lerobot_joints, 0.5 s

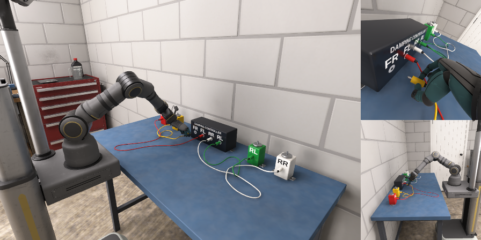R joints 29 52 45 94 87 -67 -22, 587 -65 41, 42 1 -91, 0 -100 -1, 3, tips 15 27 90, 16 48 92, 6 38 53. Torso joints 511. Base. Camera -122 -855 526, 60 72 -34, 76 -65 -2
{"j1.pos": 29.1, "j2.pos": 52.0, "j3.pos": 45.5, "j4.pos": 94.5, "j5.pos": 87.5, "j6.pos": -66.6, "j7.pos": -22.4, "grip.pos": 4, "thumb_x.pos": 14.9, "thumb_y.pos": 27.1, "thumb_z.pos": 90.3, "index_x.pos": 16.3, "index_y.pos": 48.0, "index_z.pos": 91.8, "middle_x.pos": 5.6, "middle_y.pos": 37.9, "middle_z.pos": 52.5, "t1.pos": 510.7, "forward.pos": 0.0, "left.pos": 0.0, "turn_left.pos": 0.0}

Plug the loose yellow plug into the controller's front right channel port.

{"j1.pos": 26.7, "j2.pos": 55.5, "j3.pos": 44.2, "j4.pos": 88.5, "j5.pos": 86.9, "j6.pos": -66.8, "j7.pos": -24.4, "grip.pos": 0, "thumb_x.pos": 16.9, "thumb_y.pos": 34.1, "thumb_z.pos": 87.3, "index_x.pos": 17.2, "index_y.pos": 40.2, "index_z.pos": 87.2, "middle_x.pos": 5.6, "middle_y.pos": 37.5, "middle_z.pos": 52.9, "t1.pos": 510.7, "forward.pos": 0.0, "left.pos": 0.0, "turn_left.pos": 0.0}
